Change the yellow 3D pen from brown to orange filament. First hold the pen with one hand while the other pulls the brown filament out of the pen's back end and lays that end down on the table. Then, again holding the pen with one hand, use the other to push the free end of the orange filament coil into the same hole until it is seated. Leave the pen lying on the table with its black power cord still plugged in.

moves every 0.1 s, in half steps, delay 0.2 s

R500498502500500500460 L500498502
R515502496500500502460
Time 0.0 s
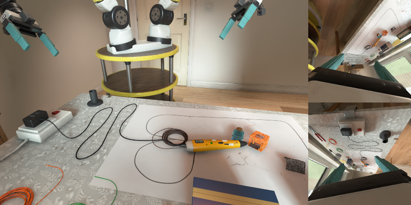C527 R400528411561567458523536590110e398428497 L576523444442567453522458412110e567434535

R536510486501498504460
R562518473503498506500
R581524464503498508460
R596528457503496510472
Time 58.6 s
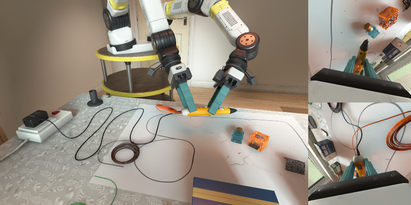C527 R527576376530575441497563578036e478454461 L541577376445567451503443418031e555494486

L498498502500498502521
hold
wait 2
L500498504
hold
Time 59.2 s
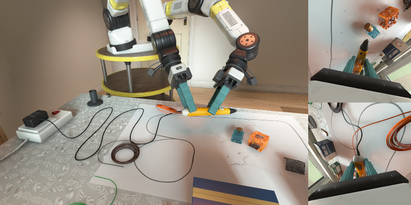C527 R527576376530575441497562578036e478454461 L541577375445567451503443418052e555494486

hold
hold
L503492506
L514478518
L525464529
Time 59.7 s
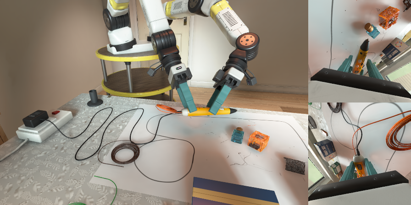C527 R527576376530575441497563578036e478454461 L541577376445567451504443418052e555493486

L532456538
L531450546
L527444560
L523440571
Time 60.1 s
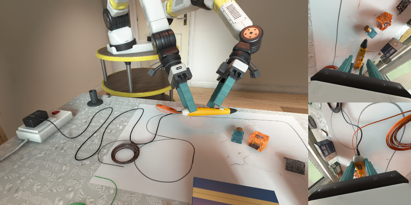C527 R527576376530575441497563578036e478454461 L547570382445567450504442418052e560481492

L522440579
R499498496502500500500 L521442577
R495498477508500499500 L516448564
R491498461518500500500 L512462548
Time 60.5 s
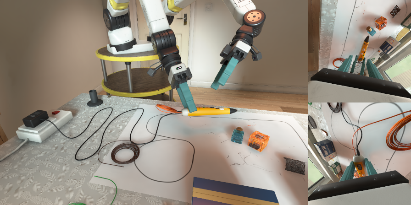C527 R527576376530575441497562578036e478454461 L552557397445567450504442418052e566462504

R488498450526498501500 L505480527
R490498448532498502500
R488498448534500502500e487566458
R490502450532500502500e490584454
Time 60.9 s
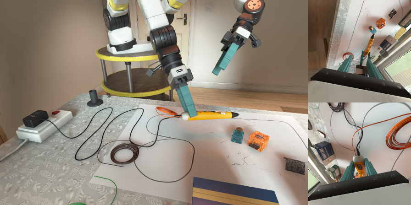C527 R526576367530583454496550587036e475460455 L555551405445567450504442418052e567456509

R490516450526498501500e497606455
R495528455522498499500
R502534466514500500500
R505534476508500499500
